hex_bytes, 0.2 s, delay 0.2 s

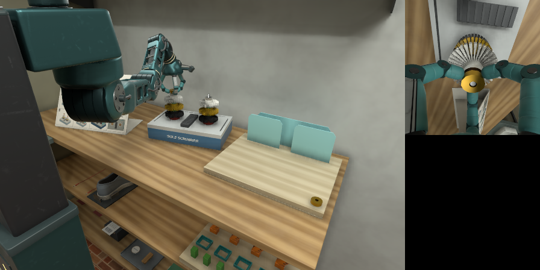R -137 361 1143, 0 100 0, -68 0 -73, 31, tips 0 -23 136, 21 12 136, -22 12 137. Base. Camera 1366, 0 45 89, 100 0 0

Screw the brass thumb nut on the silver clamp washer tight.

800800800800800800EA680082C7E77D07DE7D88397E07D9800800800
